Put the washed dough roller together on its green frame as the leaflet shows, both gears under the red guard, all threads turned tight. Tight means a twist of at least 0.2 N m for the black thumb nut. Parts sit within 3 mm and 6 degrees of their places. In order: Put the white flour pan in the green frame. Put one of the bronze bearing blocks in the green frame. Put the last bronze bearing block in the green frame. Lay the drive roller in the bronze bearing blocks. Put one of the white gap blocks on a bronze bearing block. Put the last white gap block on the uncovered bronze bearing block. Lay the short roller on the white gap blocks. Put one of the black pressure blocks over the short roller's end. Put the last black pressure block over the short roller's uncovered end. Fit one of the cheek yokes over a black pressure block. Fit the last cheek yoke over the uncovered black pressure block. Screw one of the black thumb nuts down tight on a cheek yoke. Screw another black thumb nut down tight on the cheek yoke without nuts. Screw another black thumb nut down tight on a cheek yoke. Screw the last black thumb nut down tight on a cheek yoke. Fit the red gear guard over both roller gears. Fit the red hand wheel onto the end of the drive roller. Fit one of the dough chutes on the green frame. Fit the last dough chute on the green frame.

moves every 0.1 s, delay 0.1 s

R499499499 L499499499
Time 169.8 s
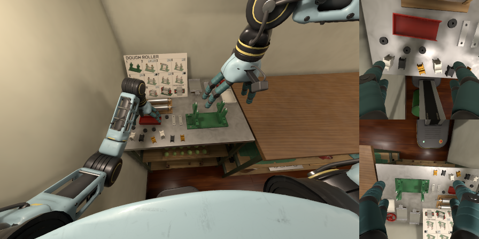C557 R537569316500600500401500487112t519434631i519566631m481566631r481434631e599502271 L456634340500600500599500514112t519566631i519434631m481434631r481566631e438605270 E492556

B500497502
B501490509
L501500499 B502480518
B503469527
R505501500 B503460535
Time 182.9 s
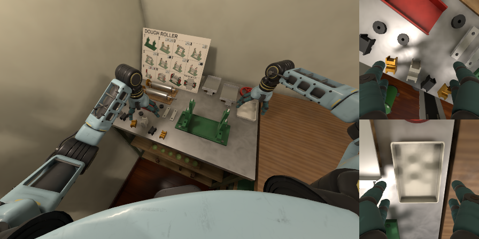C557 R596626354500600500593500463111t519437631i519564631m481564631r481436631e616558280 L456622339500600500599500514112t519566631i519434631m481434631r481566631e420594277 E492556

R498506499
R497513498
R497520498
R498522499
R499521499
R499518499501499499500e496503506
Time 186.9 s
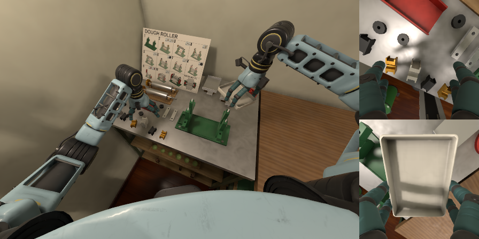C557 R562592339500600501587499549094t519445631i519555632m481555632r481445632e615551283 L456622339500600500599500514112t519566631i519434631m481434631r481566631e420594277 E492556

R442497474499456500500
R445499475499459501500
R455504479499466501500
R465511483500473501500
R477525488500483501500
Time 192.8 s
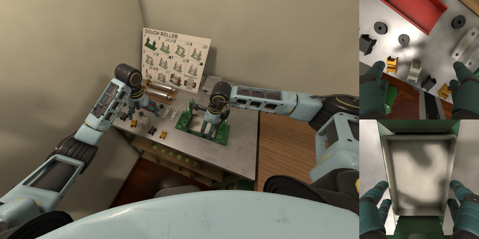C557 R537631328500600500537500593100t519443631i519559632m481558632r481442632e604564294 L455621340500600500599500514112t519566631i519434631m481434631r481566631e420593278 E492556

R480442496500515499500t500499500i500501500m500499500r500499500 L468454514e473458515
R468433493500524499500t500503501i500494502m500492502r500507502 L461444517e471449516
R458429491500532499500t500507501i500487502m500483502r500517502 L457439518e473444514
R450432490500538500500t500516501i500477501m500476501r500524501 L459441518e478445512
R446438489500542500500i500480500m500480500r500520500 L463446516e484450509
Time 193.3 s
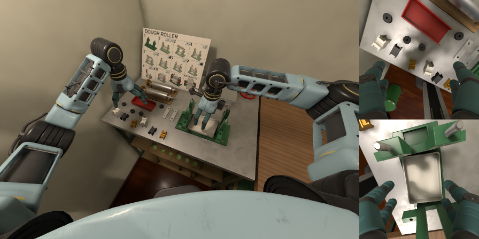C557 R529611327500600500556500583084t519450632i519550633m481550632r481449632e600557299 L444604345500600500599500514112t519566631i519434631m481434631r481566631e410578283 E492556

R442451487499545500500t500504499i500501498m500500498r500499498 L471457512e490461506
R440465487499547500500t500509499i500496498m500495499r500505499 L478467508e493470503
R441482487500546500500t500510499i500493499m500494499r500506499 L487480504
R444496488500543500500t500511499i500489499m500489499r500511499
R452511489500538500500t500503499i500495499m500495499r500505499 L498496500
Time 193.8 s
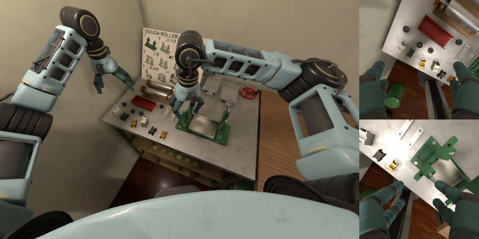C557 R507592323500600499593500536052t519467632i519534632m481533632r481466632e580550309 L433588350500600500599500514112t519566631i519434631m481434631r481566631e405562285 E492556

R458524491500533501500t500508498i500488497m500487497r500513497
R460541491501532501500t500502500i500496499m500497499r500503499
R461555491501531501500t500507499i500490498m500491498r500510498
R464564492501528501500t500500501i500498500m500499500r500502500
R471564493501524501500t500506499i500491498m500491498r500509498
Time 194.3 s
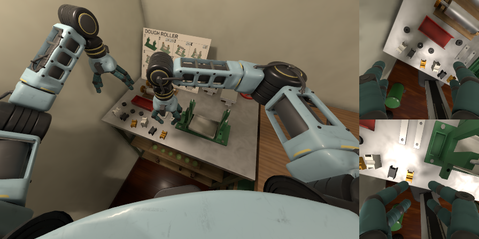C557 R487605319501600499599499484029t519476630i519522630m481521629r481478630e564554313 L432587351500600500599500514112t519566631i519434631m481434631r481566631e405561285 E492556

R480555495501517501500t500498501i500504502m500505502r500496502
R488542496501511501500
R495526497t500497501i500507502m500507502
hold
R500505499
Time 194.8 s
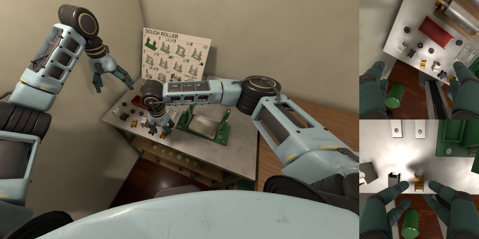C557 R480623318501600499594499465033t519475631i519524631m481524631r481476631e556563312 L432587351500600500599500514112t519566631i519434631m481434631r481566631e405562285 E492556

Rr500499500
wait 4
R502500499 L502499499
L503499499
hold
hold
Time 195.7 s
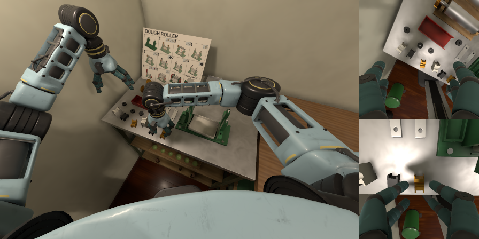C557 R480624318500600500594500465034t519475631i519525631m481525631r481475631e556564312 L433587351500600500599500514112t519566631i519434631m481434631r481566631e405562286 E492556

hold
hold
R501506500
R502513500
R502520500
R502523500
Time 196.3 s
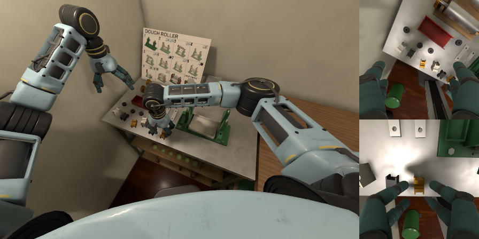C557 R480627318500600500594500465034t519475631i519525631m481525631r481475631e556565312 L433587351500600500599500514112t519566631i519434631m481434631r481566631e406562286 E492556

R501522499
R501518499
R501511499
hold
hold
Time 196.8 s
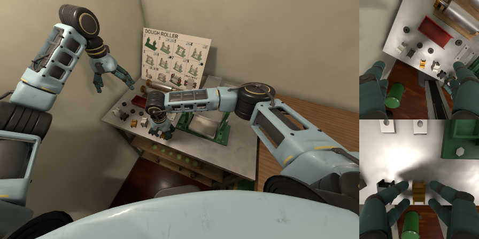C557 R480634318500600500594500465034t519475631i519525631m481525631r481475631e556568311 L433587351500600500599500514112t519566631i519434631m481434631r481566631e406562286 E492556

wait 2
Rt500505500i500495500m500495500r500506500
hold
Rt500505500i500494500m500495500r500506500
Rt500505500i500494500m500495500r500506500
Rt500505500i500495500m500495500r500506500
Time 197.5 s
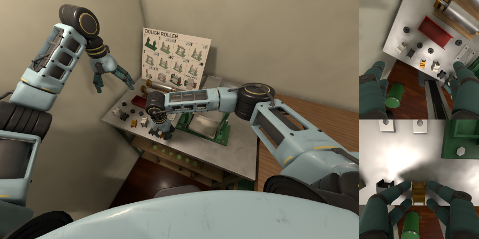C557 R480634318500600500594500465025t519480631i519521631m481521631r481480631e556568311 L433587351500600500599500514112t519566631i519434631m481434631r481566631e406562286 E492556

Rt500505500i500494500m500495500r500506500
R501500499t500503499i500494498m500495498r500506498
Rt500509497i500485494m500486495r500515494
Rt500514494i500477489m500477490r500523489
Rt500516493i500475488m500476489r500525488
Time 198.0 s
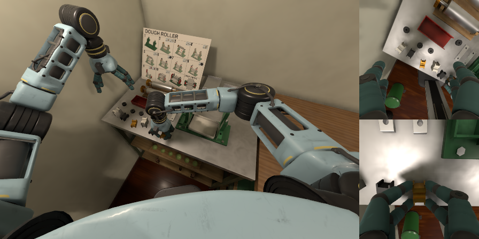C557 R480634318500600500594500465018t519483631i519517631m481518631r481483632e556568311 L433587351500600500599500514112t519566631i519434631m481434631r481566631e406562286 E492556

hold
hold
R501487499
R503474499
R513460500
R525451501
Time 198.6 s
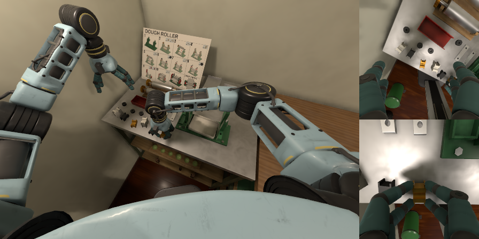C557 R480632318500600500594500465017t519484631i519517631m481517631r481484631e556567311 L433587351500600500599500514112t519566631i519434631m481434631r481566631e406561285 E492556

R539444502
R549439503
R556437503
R558437502500501499500
R557444502
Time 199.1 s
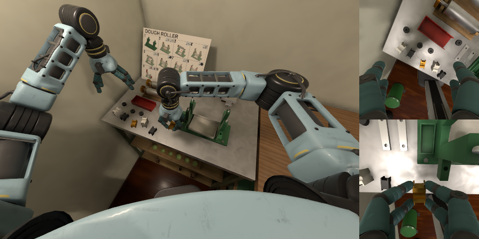C557 R492613319499600500594501465017t519484631i519517631m481517631r481484631e571558311 L433587351500600500599500514112t519566631i519434631m481434631r481566631e406562286 E492556

R557453502499501499500
R562466503
R569477503499501499500
R577484504
R581488503
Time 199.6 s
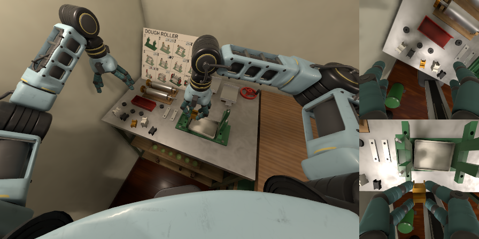C557 R518593321499600500593501464017t519484631i519517631m481517631r481484631e592551304 L433587351500600500599500514112t519566631i519434631m481434631r481566631e405562286 E492556

R576491503
R567494502499501499500
R551501502
R535510501
R519518500
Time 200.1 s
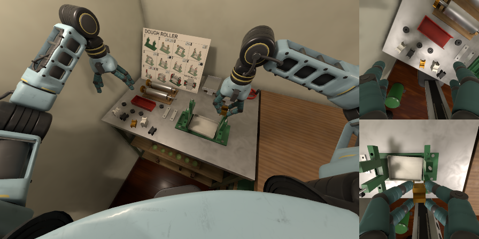C557 R545590322499600500593501463017t519484631i519517631m481517631r481484631e612550287 L433587351500600500599500514112t519566631i519434631m481434631r481566631e405562286 E492556

R509521499
R503516499
hold
hold
hold
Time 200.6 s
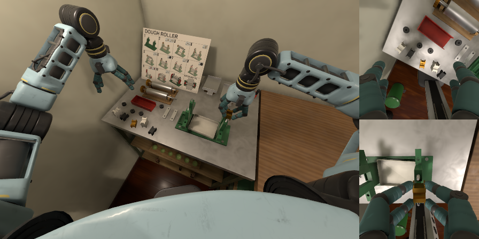C557 R551596323500600499593500463017t519484631i519517631m481517631r481484631e615552283 L433587351500600500599500514112t519566631i519434631m481434631r481566631e405561286 E492556

hold
hold
hold
R499499499
R498499499
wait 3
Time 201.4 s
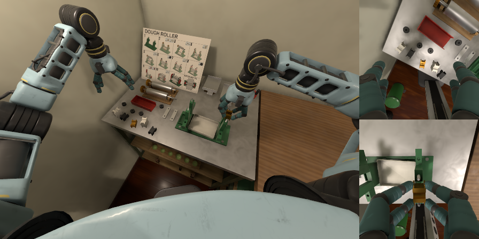C557 R550597323500600499593500463017t519484631i519517631m481517631r481484631e615552283 L433587351500600500599500514112t519566631i519434631m481434631r481566631e405561286 E492556

hold
R500499498501500499500
R499500499
R499501499501501498500
R499503499500501499500
R500504499e500498501
R500504499
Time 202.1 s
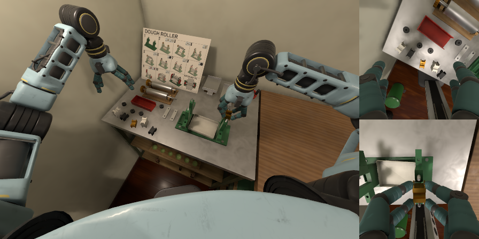C557 R550597323501600500592499462017t519484631i519517631m481517631r481484631e614552284 L433587351500600500599500514112t519566631i519434631m481434631r481566631e405561286 E492556

R500503499
R500503499
R499503499
hold
hold
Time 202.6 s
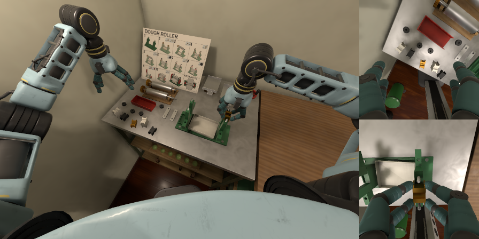C557 R550599323501600500592499462017t519484631i519517631m481517631r481484631e615552283 L433587351500600500599500514112t519566631i519434631m481434631r481566631e405562286 E492556

hold
R500499498
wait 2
R500509499
R500519499
R500531499
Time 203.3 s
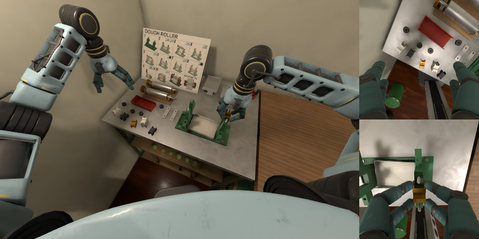C557 R550601323501600500592499462017t519484631i519517631m481517631r481484631e615552283 L433587351500600500599500514112t519566631i519434631m481434631r481566631e405562286 E492556

R500537499
R500537499
R500534498
R500526498t500514494m500476488
R499519498
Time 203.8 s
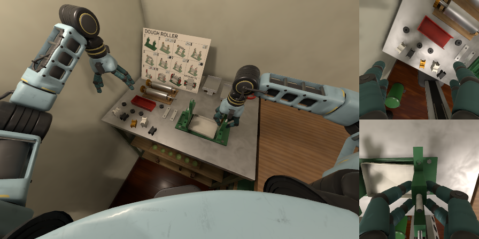C557 R550614323501600499592499462017t519484631i519517631m481517631r481484631e615556283 L433587351500600500599500514112t519566631i519434631m481434631r481566631e405562286 E492556

R499511499
hold
hold
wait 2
R500500499t500507497i500487495m500488495r500513495
Rt500500501i500499500m500500501r500499500
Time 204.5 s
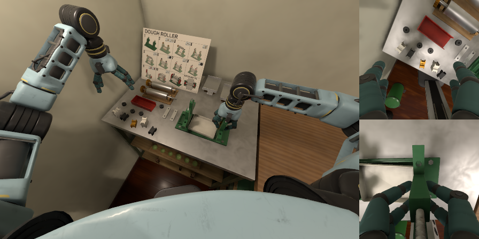C557 R550619323501600500592499462017t519483631i519517631m481517631r481484631e614558283 L433587351500600500599500514112t519566631i519434631m481434631r481566631e405562286 E492556

Rt500498500i500502500m500502500r500498500
Rt500496500i500504500m500504500r500496500
Rt500494499i500507499m500506499r500493499
Rt500494500
Rt500497500i500504500m500503500r500496500
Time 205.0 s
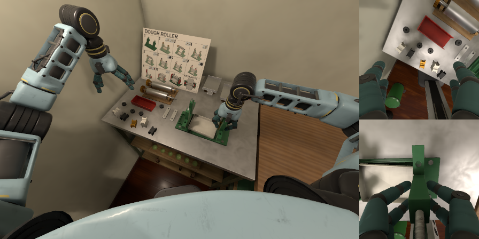C557 R550619323501600500592499462026t519479631i519521631m481521631r481479631e615558283 L433587351500600500599500514112t519566631i519434631m481434631r481566631e405562286 E492556

Ri500501500
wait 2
L500499499501501500500
L502497502504503501500
L506493508508508502500
L512488516515514505500e500493501
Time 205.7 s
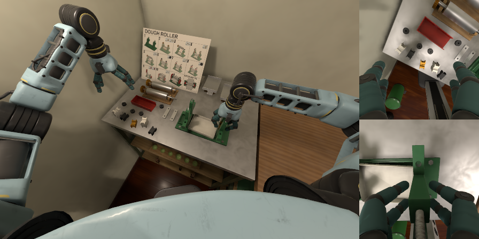C557 R550619323501600500592499462033t519476631i519524631m481524631r481475631e615558283 L433587351499600502599500512112t519566631i519434631m481434631r481566631e405562286 E492556

L519481523522522508500e499490501
L528473530529531511500e497485500
L539464533536540515500e495482499
L553455532541550520500e495478499
L565451527545556524500e495480498
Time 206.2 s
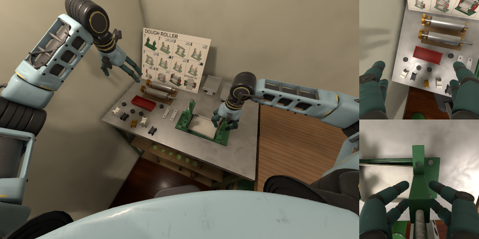C557 R550619323501600500592499462033t519476631i519524631m481524631r481475631e615558283 L441579362494595531598512483112t519566631i519434631m481434631r481566631e405557286 E492556

L567457522545555523500e491484495
L555472522542546514500e485493490
L537490524537536503500e481505486
L521502523533530495500e476514481
L514507517531528491500e475519478
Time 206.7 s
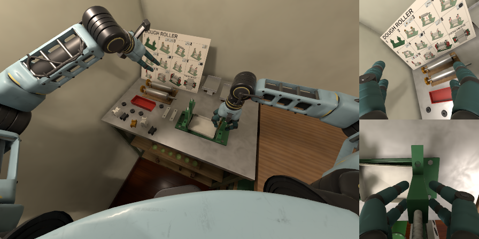C557 R550619323501600500592499462033t519476631i519524631m481524631r481475631e614558283 L464564375514558580562558447112t519566631i519434631m481434631r481566631e401552284 E492556

L511510507530529490500e474520475
L508506496531530490500e474518473
R500499498 L498492492533529488500e475512473
L486473488535528488500
L485464476539531493500
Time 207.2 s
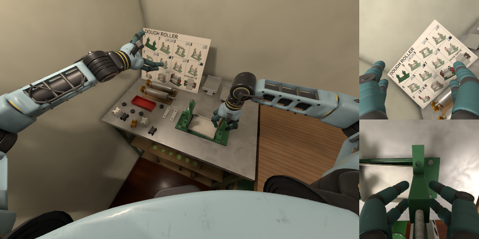C557 R550619323501600500592499462033t519476631i519524631m481524631r481475631e614558283 L469564378551518584552572453112t519566631i519434631m481434631r481566631e391558275 E492556

L501474451543539505500
L520495423546547517500
L536512399550555528500
L545520393553560539500
L543525401554561549500
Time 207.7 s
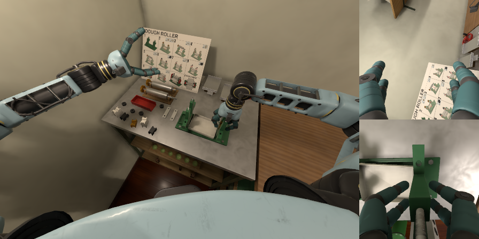C557 R550618323501600500592499462033t519476631i519524631m481524631r481475631e615558283 L475557353590490543519597484112t519566631i519434631m481434631r481566631e384556266 E492556

L528531420552558556500
L504538441548553561500e520443519
L477540462542546562500e522439514
L455534480536539562500
L439524495530532560500
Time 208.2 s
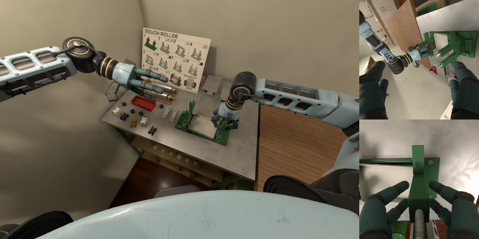C557 R550619323501600500592499462033t519476631i519524631m481524631r481475631e614558283 L480572325583553486462574556112t519566631i519434631m481434631r481566631e388540270 E492556

L432511505525525557500e521450499
L431500511521519552500e520455496
L436490513517513546500e518460494
L444485512513509539500e516468494
L455483509510505530500
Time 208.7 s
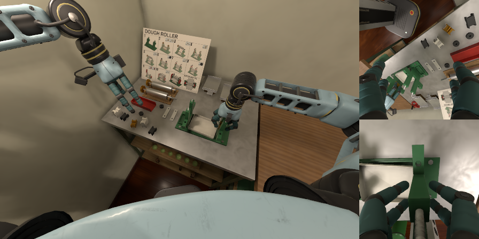C557 R550619323501600500592499462033t519476631i519524631m481524631r481475631e615558283 L456577327529595491451523584112t519566631i519434631m481434631r481566631e395521269 E492556

L468486507507503521500
L481490504504502513500
hold
hold
hold
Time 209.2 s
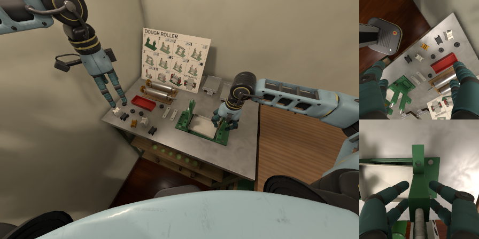C557 R550619323501600500592499462033t519476631i519524631m481524631r481475631e615558283 L443573330501600500452501588112t519566631i519434631m481434631r481566631e398515268 E492556

hold
hold
hold
L499500498
L498500498
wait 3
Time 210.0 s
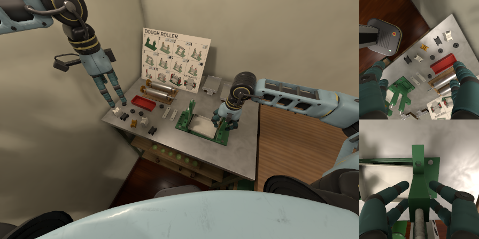C557 R550619323501600500592499462033t519476631i519524631m481524631r481475631e615558283 L443573330500600500452500588112t519566631i519434631m481434631r481566631e398515268 E492556

R500498499 L500498499t500499500i500501500m500501500r500499500
R500489499 L500492499501501500500t500488500i500512500m500512500r500488500
R500478499 L500487499501504500500
R499463499 L499493500501511499500t500489500i500511500m500511500r500489500
R500452499 L498506500502519499500t500489499i500511499m500511499r500490499
R500447499 L497523501503529498500t500489500i500511500m500511500r500489500
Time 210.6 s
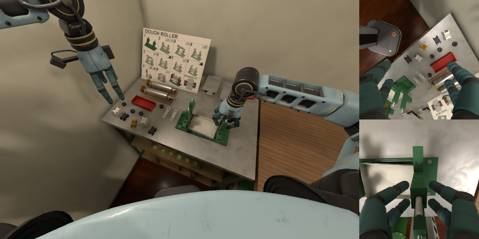C557 R550615323501600500592499462032t519476631i519524631m481524631r481475631e615556283 L443570330500600500454500589095t519555631i519444631m481444631r481556632e398514267 E492556

R502448498 L496535502503538498500t500489500i500511500m500511500r500489500
R506452495 L496541503504544498500t500488500i500512500m500512500r500488500e488521503
R511457491 L496544503504547498500t500488500i500512500m500512500r500489500e489522503
R513465490500500501500e507488489 L497545502505548497500t500488500i500512500m500512500r500489500e489523503
R512473491 L497546502505548497500t500488500i500512500m500512500r500488500
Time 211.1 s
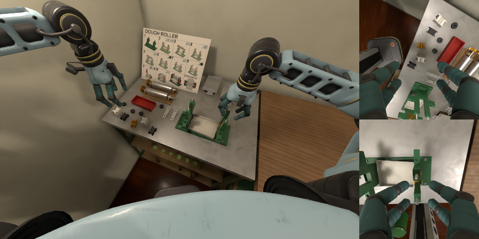C557 R552594322501600500592499462032t519476631i519524631m481524631r481475631e616551282 L442583331504600503504497600059t519537631i519461631m481461631r481539631e394521268 E492556

R509483494 L496546502505549497500t500493500i500512500m500512500r500488500
L495546503505549497500t500495500i500505500m500505500r500493500
L495547504505549497500t500496500i500506500m500506500r500494500
L496546504505549497500t500496499i500505499m500505499r500495499
L496546503505549497500t500489497i500518495m500518495r500483495
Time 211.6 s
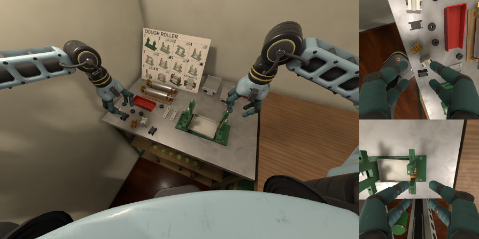C556 R555587320500600501592500462032t519476631i519524631m481524631r481475631e618549279 L440601333511599504565490575035t519525631i519474631m481474631r481526631e390532270 E492556

L496545503505548497500t500499500i500502500m500502500r500498500e501524509
L497542503505545497500t500502501e502521508
L497539502505541497500i500493502m500493502e504518509
L497531502504533498500e503517507
L498523501503524499500e504513507
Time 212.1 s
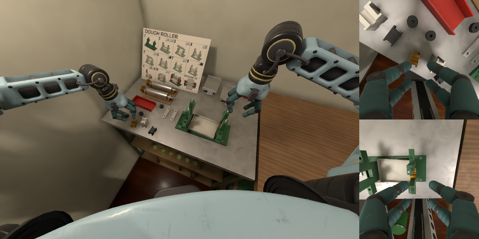C557 R555587320500600500592500462032t519476631i519524631m481524631r481475631e618549279 L439617334516599501595484526026t519522631i519480631m481480631r481521631e390541273 E492556

L499513500502515499500
hold
hold
hold
hold
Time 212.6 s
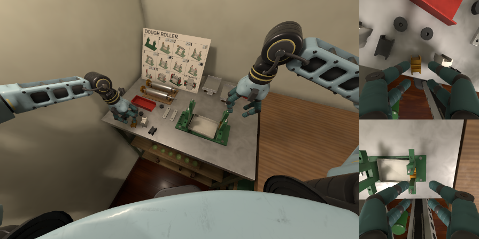C557 R555587320500600500592500462032t519476631i519524631m481524631r481475631e618549279 L439625335518598499598482499029t519523631i519477631m481477631r481522631e390544274 E492556

hold
L500507499
L500514499500500501500
L500521498
L500523498
L499522498
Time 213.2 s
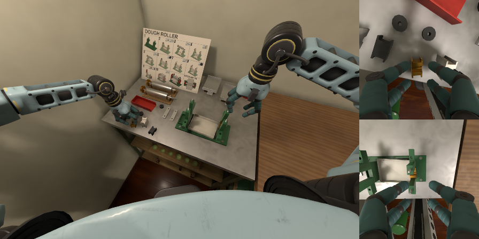C557 R555587320500600500592500462032t519476631i519524631m481524631r481475631e618549279 L439628335517598499598483498029t519523631i519477631m481477631r481522631e391546275 E492556

L499518499
L500512499
L500506499
hold
hold
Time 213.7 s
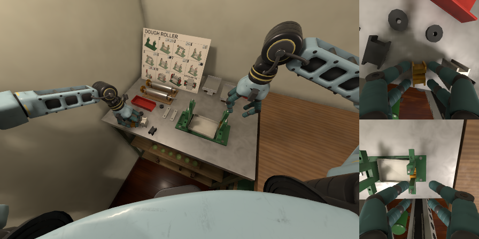C557 R555587320500600500592500462032t519476631i519524631m481524631r481475631e618549279 L439635335517599499599483498029t519523631i519477631m481477631r481522631e392549276 E492556

hold
Lt500495500i500505500m500505500r500495500
hold
Lt500495500i500505500m500505500r500494500
Lt500495500i500505500m500505500r500494500
Lt500497499i500504499m500504499r500496499
Lt500491497i500513495m500513495r500487495
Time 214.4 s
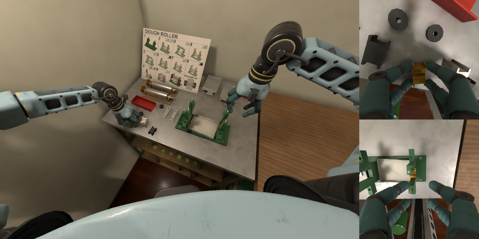C557 R555587320500600500592500462032t519476631i519524631m481524631r481475631e617549279 L439635335517599499599483498021t519518631i519481631m481481631r481519632e392549276 E492556

Lt500486494i500522490m500522490r500478490
Lt500484493i500525488m500525488r500476488
Li500524489m500524489r500477489
hold
Lt500486494
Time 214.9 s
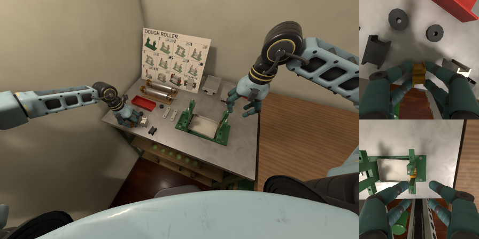C557 R555587320500600500592500462032t519476631i519524631m481524631r481475631e618549279 L439635335517599499599483498017t519516630i519483631m481483631r481516631e392549276 E492556

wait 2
L500488499
L499475498
L495458496501500502500
L491446493501500504500
L487438490500500506500e491471484
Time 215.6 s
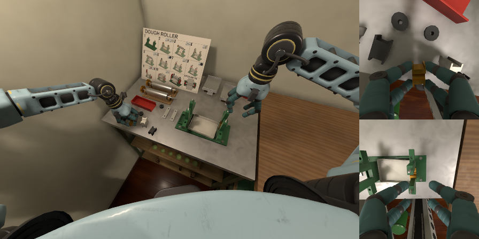C557 R555587320500600500592500462032t519476631i519524631m481524631r481475631e618549279 L438629334517599500599483498017t519516630i519483631m481483631r481516631e391546274 E492556

L485434489500500507500e492470483
L485432488500500508500e494472484
L485432488500500508500e495473484
L485434488500500507500e497475485
L486439489499500507500
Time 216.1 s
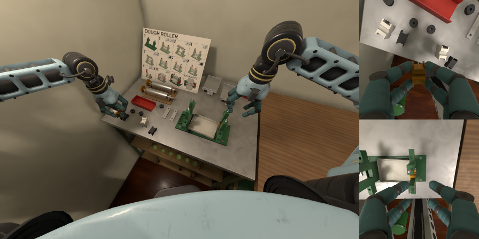C557 R555587320500600500592500462032t519476631i519524631m481524631r481475631e618549279 L433604331508600501600492498017t519516630i519483631m481483631r481516631e387535267 E492556

L488450490499500506500
L491462492
L495477495499500503500
hold
hold
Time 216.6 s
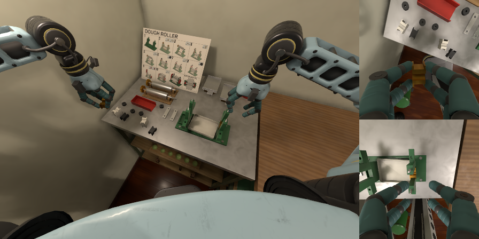C556 R555587320500600500592500462032t519476631i519524631m481524631r481475631e617549279 L428586328501600501600499498017t519516630i519483631m481483631r481516631e386529263 E492556

hold
hold
B500500499
B498501490
B496502474
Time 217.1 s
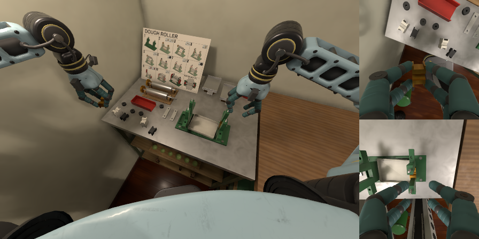C557 R555587320500600500592500462032t519476631i519524631m481524631r481475631e618549279 L428585328500600500600500498017t519516630i519483631m481483631r481516631e386528263 E492556

B493503457
R501499497 B491503444
B489504436
B489505434
B490505438
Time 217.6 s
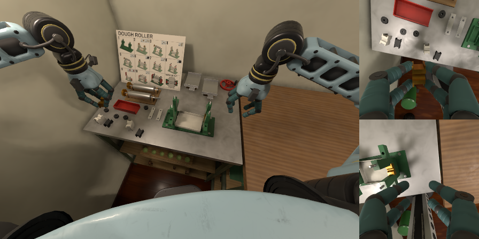C557 R555587320500600500592500462032t519476631i519524631m481524631r481475631e618549279 L428585328500600500600500498017t519516630i519483631m481483631r481516631e386528263 E492556

B492503449
B494502464
B497501482
L499499499 B499500488
B500500479
